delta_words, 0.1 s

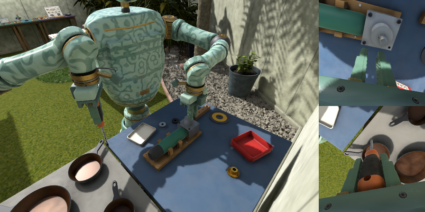R -205 315 395, -2 100 -1, 14 -1 -99, 30. L 117 446 541, 0 100 1, 74 0 68, 16. Base. Camera 585, -3 58 81, 100 5 0

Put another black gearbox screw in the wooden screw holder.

R right 0 close 30 L left 7 down 22 near 13 tipnear 1 B500500500
